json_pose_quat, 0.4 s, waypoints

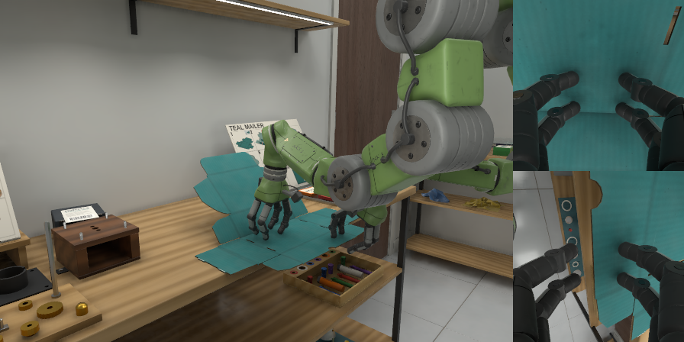R 346 -67 6, 49 -1 -87, 87 -2 49, 40, tips 19 -28 146, 18 28 146, -18 28 147, -18 -28 147. L 517 47 21, 15 -1 -99, 1 100 -1, 39, tips 18 28 146, 18 -28 146, -18 -28 147, -18 28 147. Base. Camera -120 741 377, 69 -70 -20, -72 -70 -1
{"right": {"position": [0.346, -0.067, 0.006], "rotation": [0.180, 0.692, 0.677, 0.176], "gripper": 0.040, "thumb": [0.019, -0.028, 0.146], "index": [0.018, 0.028, 0.146], "middle": [-0.018, 0.028, 0.147], "ring": [-0.018, -0.028, 0.147]}, "left": {"position": [0.517, 0.047, 0.021], "rotation": [0.077, 0.007, 0.997, -0.004], "gripper": 0.039, "thumb": [0.018, 0.028, 0.146], "index": [0.018, -0.028, 0.146], "middle": [-0.018, -0.028, 0.147], "ring": [-0.018, 0.028, 0.147]}, "base": [0.000, 0.000, 0.000]}

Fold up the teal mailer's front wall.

{"right": {"position": [0.368, -0.067, 0.009], "rotation": [0.206, 0.684, 0.670, 0.201]}, "left": {"position": [0.517, 0.049, 0.010], "rotation": [0.079, 0.007, 0.997, 0.000], "gripper": 0.045, "thumb": [0.018, 0.033, 0.148], "index": [0.018, -0.029, 0.148]}}
